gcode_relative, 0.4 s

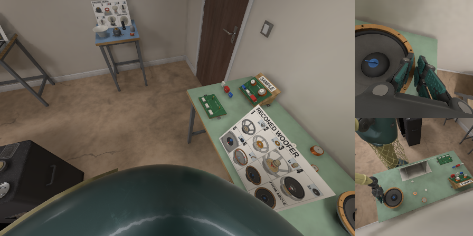R 474 -672 123, 43 -46 -78, -72 -69 0, 13. Base. Camera 113 38 807, 51 32 -80, 53 -85 0

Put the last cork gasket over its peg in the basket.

G91 G1 X-0.4 Y0.0 Z1.3 A0.0 B0.0 C0.0 S27.9
